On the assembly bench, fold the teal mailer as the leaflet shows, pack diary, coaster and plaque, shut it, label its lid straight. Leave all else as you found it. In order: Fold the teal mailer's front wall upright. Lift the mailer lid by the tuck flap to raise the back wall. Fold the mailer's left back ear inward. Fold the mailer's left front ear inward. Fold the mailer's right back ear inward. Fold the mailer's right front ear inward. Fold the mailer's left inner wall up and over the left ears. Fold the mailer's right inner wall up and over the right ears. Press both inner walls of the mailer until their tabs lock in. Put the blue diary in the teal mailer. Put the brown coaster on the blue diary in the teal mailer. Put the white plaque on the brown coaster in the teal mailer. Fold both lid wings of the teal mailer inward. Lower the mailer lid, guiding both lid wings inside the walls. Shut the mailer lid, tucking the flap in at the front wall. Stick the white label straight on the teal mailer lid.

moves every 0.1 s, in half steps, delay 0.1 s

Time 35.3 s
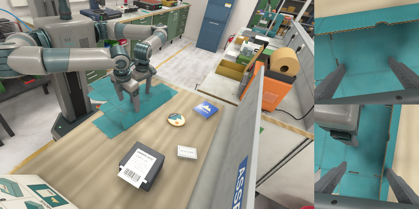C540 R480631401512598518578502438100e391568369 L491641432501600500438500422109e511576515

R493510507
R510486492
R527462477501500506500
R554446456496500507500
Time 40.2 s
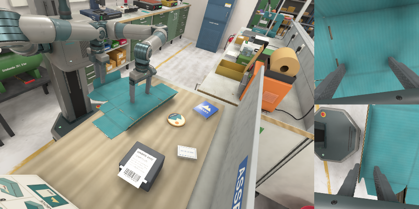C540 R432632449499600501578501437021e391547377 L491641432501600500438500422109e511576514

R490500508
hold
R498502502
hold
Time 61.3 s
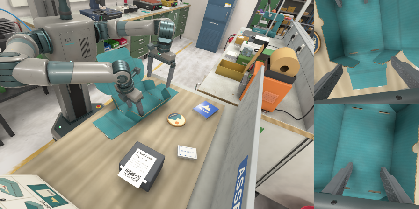C540 R489640404522594527578500437070e392575367 L514618442499600498422501563123e513568527

L500502500
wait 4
L500502500
hold
hold
L502516502500504500500
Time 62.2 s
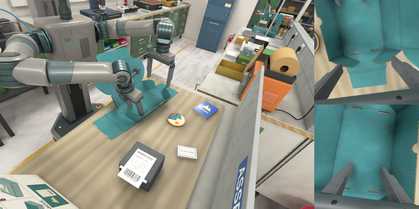C540 R489640404522594527578500437070e392575367 L514618442500600499422501563123e513568526

L502528502
L502536502500506500500
L502534500
L502526500
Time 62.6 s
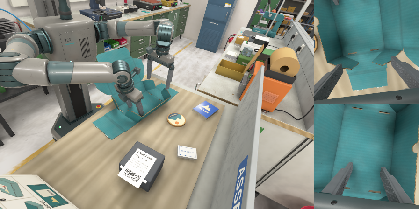C540 R489640404522594527578500437070e392575367 L514622443500600499423501564123e514570526

R500522500 L500520500
R500486500 L502520498
R498440498498500502460 L503518496498498500496
R492388488495500503460 L503518495
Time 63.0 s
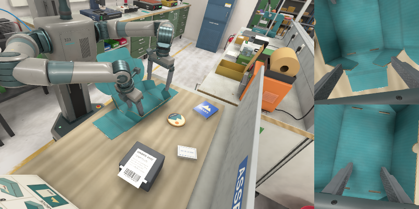C540 R489640404521594526578500437070e392575367 L514623443499600500424499565123e514571526

R480350478493504505460 L501518496498498498497
R463366462490520510466 L498518498
R452402445491542514500 L499518496498500498496
R442448433492568519500 L501518496
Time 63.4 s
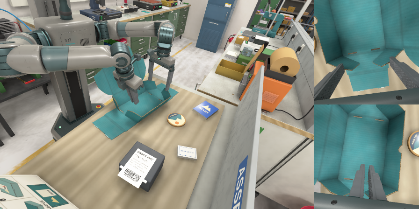C540 R487622401520595523576500435000e390565369 L515623443500600500424500565116e514570526

R436482425494588521500e454452495 L501518494498500500496
R432504423493600523500e452458494
R431512420493606523500e456460497 L501518496498498500492
R429516420493608523500 L501518496
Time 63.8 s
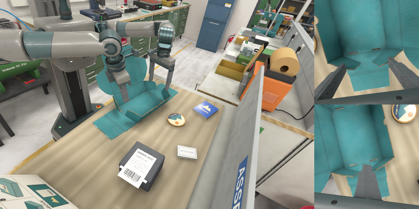C540 R477616390516598511543503410000e382556368 L515623442500600500424500565107e514571526

R427516420494608521500
R426516423494608521500 L498518498500500500500
R426518423494606521500
R433534431494596519500
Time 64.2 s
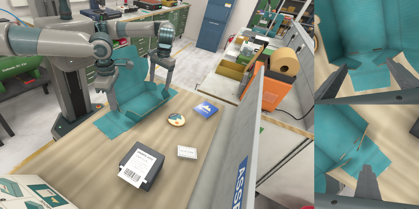C540 R466618377508600500484502401000e376551368 L516624442500600499424501564099e514571526

R438556436494580517500
R451588449496554511500e491528484
R465610462e494542480
R480610478
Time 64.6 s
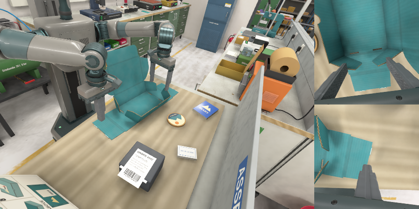C540 R456626366498600496441496419000e372552366 L516624442501600500424501564099e514571526

R490592490
R496556497
R498528500
hold
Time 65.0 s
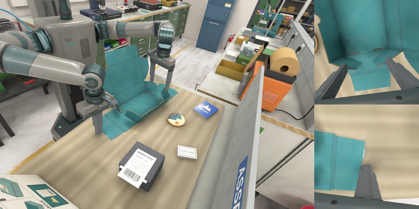C540 R453641363496600496437494422000e372558363 L516624441501600500424501564099e514571526

hold
R505506505
R508506510
R512506513
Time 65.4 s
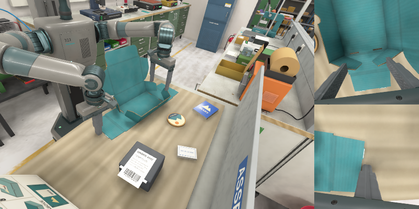C540 R453642363497600496437494422000e372559363 L516624442501600500424501564099e514571526

R513504515
R513500515 L498518500
R510496512502498498500
R510484512512498490500
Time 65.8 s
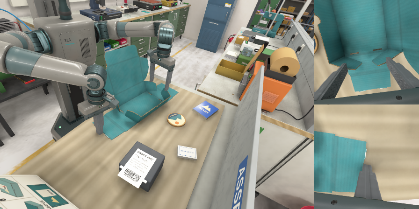C540 R454642364496600495437493422000e373558364 L515624441501600500424501565099e513571525

R512470513524498482500
R513460517534500474500
R518456522539500469500
R521462527540500465500
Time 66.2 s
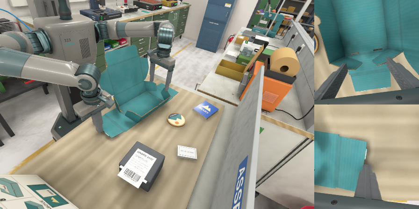C540 R454638365504600506437507422000e369560362 L516624441501600500424501564099e514571526

R524468532542498466500
R529482537542498466500
R534494542542498466500
R540504551540500465500
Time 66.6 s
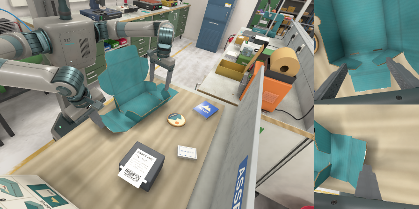C540 R457633368521594527441534427000e359566358 L515623441501600500424501565099e514571526

R537506547537500469500e479558483
R526502534527500477500
hold
hold
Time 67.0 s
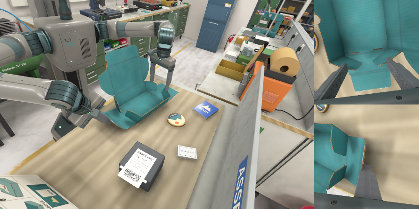C540 R462635375534583544448556435000e355575355 L516624442501600499423501564099e514571526

R503498505
hold
R502500502
R505498505
R510492512505500497500
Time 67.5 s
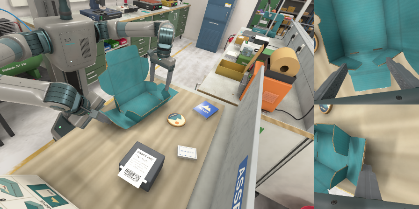C540 R463634375536582545449557436000e354576355 L516624442501600500423501564099e514571526

R514484519
R518474524502500498500
R519466526498500502500
R522462531493500507500 L498520502
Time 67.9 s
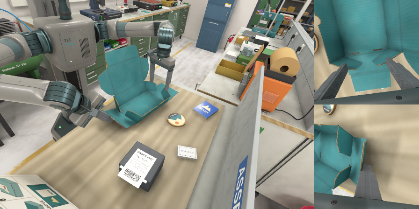C540 R464632376537581546449559437000e355576355 L515624441501600500424501564099e514571526

R526464534488500508515 L500524502500500502487
R526468534485500511500 L500526502
R527472536483500513527 L500528502500500502485
R530478541480500516500 L500530502
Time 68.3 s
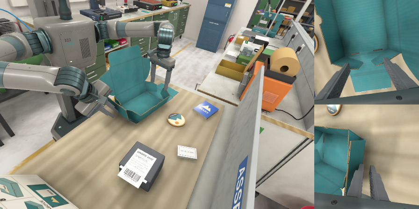C540 R467626381533585541447552434030e360570357 L516625441501600499423501564072e514571526

R531482539481500514517 L500528502502500502487
R528488534485500511500 L500530502
R521490527490500510505 L500526502502500502488
R518494524492500509500
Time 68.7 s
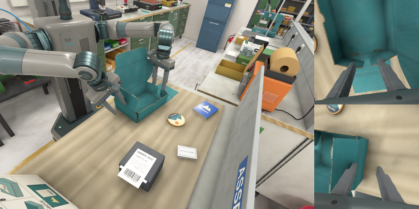C540 R472623387526591533443542429055e369563361 L515626441501600499424501564046e514572526

R526498532490500508505 L500518500
R537504547490500508500
R546512556488498508500e570478537
R546520556488498508500e573480540
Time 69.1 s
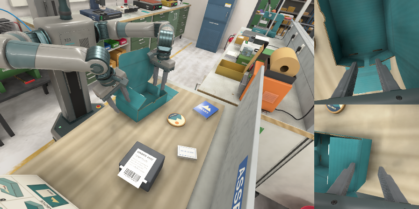C540 R476623391522593528441536427059e375559364 L515626442500600500424500564045e514572526

R534532544481498514496
R521544529473500523500
R510552512465500530494
R500558502463500531500
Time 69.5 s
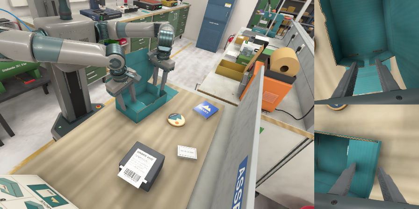C540 R481628398514597518439523424049e386555371 L515626441500600500424500564045e514572525

R493556493463500529495
R488548487466500528500
R485536483469500522496 L502518500
R486518481476500519500
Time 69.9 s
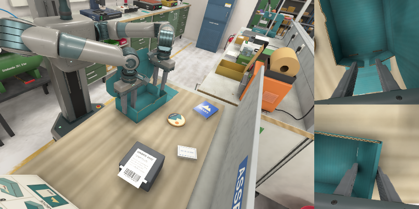C540 R480636397498600499438498422041e398553380 L515626441499600500424500564045e514572525

R484506480483500513494
R486496481490500508500
R487490485495500503493
R492490490
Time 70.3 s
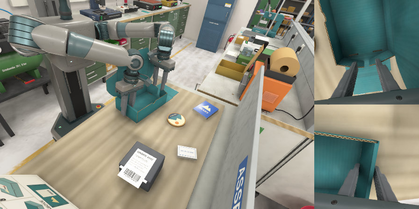C540 R478637394491599490438486423028e403551384 L515626442499600500424500564045e514572525

R496490497500500500480 L500514498
R498494498500500498500 L500508498
R500500500505500497500 L500504500
R502502500509500494500 L500498500
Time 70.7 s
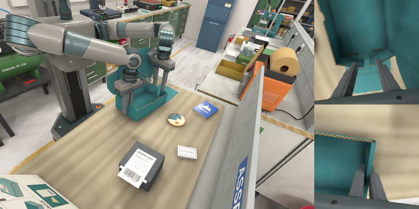C540 R478635394493599492438489422011e401551383 L516626442500600500424500564046e514572525

R502504502512500490500 L500496500
R501506504512500490497
R499510504507500493500 L498498500
R499516506505500495500
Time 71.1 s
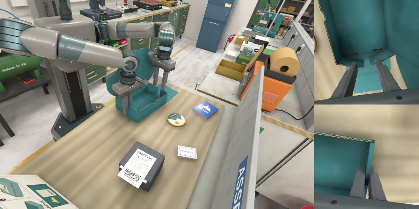C540 R478637394498600498437497422009e398552379 L516626441500600500424500564046e514572525

R499524506
R497532504 L498498502
R498530502
R498530502
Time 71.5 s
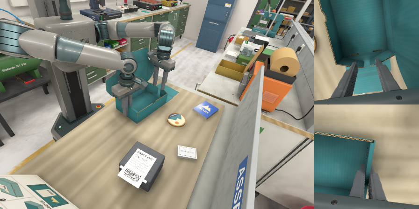C540 R478638394500600500437500422009e397554378 L516626441500600500424500565046e514572525

hold
hold
R498530502
hold
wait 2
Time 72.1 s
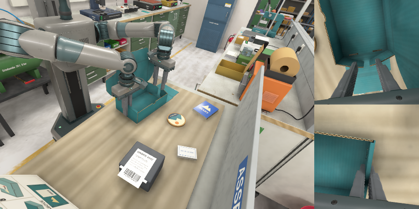C540 R478639394500600499437500422009e397554378 L516626441500600500424500564046e514572525

L500498500
hold
hold
R498538502 L500480500
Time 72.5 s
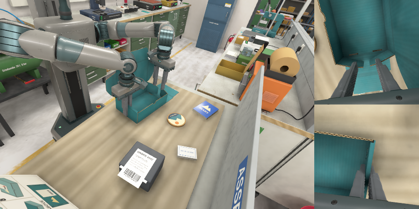C540 R478639394500600499437499422009e397554378 L516626441500600500424500564046e514572525

R498548502 L504464503500500500538
R498548502 L515472517503498505500
R498544502 L528500532507496507500
L532534533507496507500
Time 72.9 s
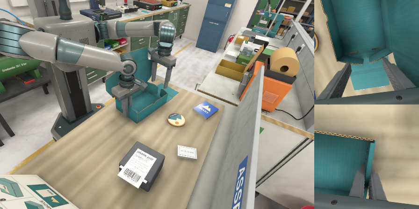C540 R479640394500600499437499422009e397555378 L516622443499600500423499564084e513570525

L523556525
L507560506
L490552488498498498500
L474534468495500495500
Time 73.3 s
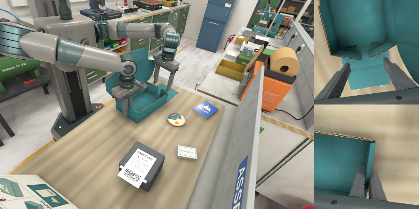C540 R479641394500600499437499422009e397556377 L520630446496600503422495563084e515574528

L462518455493500493500
L456506446
L453502441
L455500442
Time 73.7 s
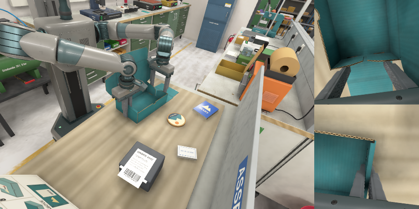C540 R479641394500600499437499422009e397556377 L514633440500600500422500563084e514576525

L456500444498500500506
L463500453
L471500463498500500508
L482500476
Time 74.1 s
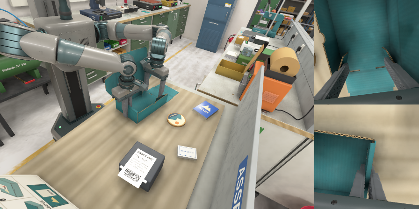C540 R479641394500600499437500422009e397556377 L508633432500600500422500563096e512576517

L494500491500500500490
L510500512500500500490
L530500535500500500497e513498535
L549498559e521498557
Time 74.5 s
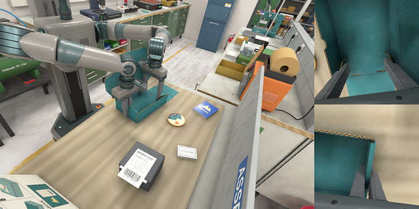C540 R479641394500600499437500422009e397556377 L507633430501600500422501563086e511576514

L560496574500500502490e524498572
L568492586500500502460
L571490590500494500460
L563492578500466498460
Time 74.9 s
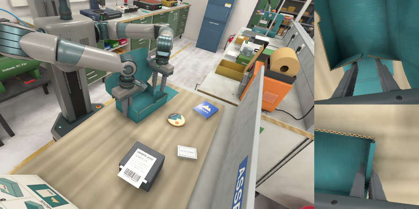C540 R479641394500600499437500422009e397556377 L516632442500600499422501563035e514575525

L550496563500434498465
L541500549502410498500
L536500544503398496500
L534502542503394496500
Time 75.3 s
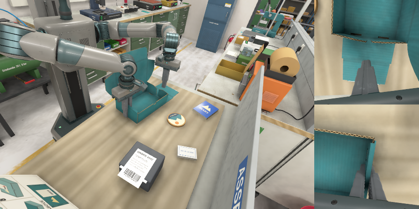C540 R479641394500600499437500422009e397556377 L525631452501600500406501533000e517575536

L532500543501394496500
L532500543501394496500
L532500543501392496500
L532502541501392496500e501488525
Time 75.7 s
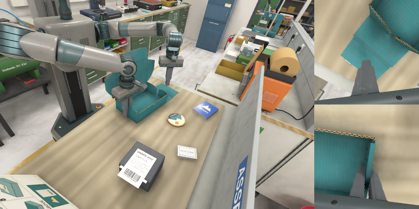C540 R479641394500600499437500422009e397556377 L530631459503600501403503475000e517574541

L534506542501396496500
L536522544501416496500
L534542544500440498500
L526560534500466498500
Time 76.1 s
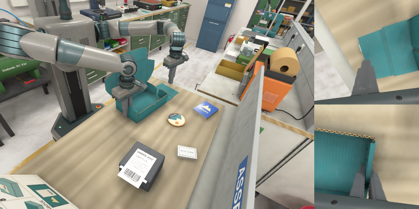C540 R479641394500600499437500422009e397556377 L535633466503600504430505429000e518573546

L514564519
L505548507
L502526500
hold
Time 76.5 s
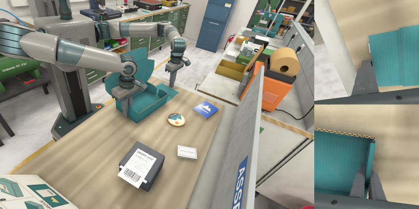C540 R479641394500600499437499422009e397556377 L538642470504600504437505422000e519578550

hold
L497506493
L494506489502498500500
L491506484
L490504482
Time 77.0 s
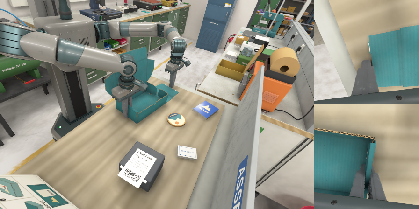C540 R479641394500600499437499422009e397556377 L538642470504600504438506422000e519578550

L489500483
L492496488496500501500
L492484488486502509500
L491470486476502518500
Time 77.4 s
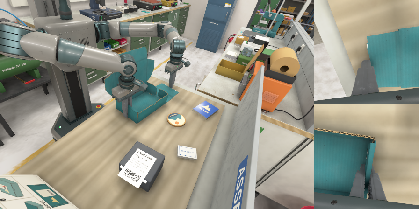C540 R479641394500600499437499422009e397556377 L537642469504600505439507421000e519578548

L488460481466502526500
L484458478461502531500
L481464474459500532500
L478472469459500532500
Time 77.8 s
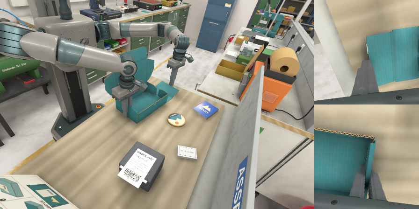C540 R479641394500600499437499422009e397556377 L537637468493599491439489422000e519579555

L473484464457500532500
L466494456457502532500
L460506447459502532500
L463510450463500529500
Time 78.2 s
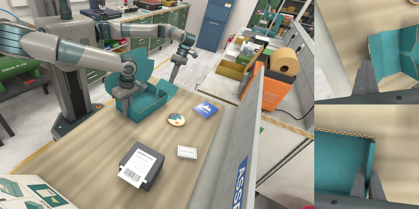C540 R479641394500600499437499422009e397556377 L534633464477592470443462427000e519585562

L474504466473500521500
hold
hold
hold
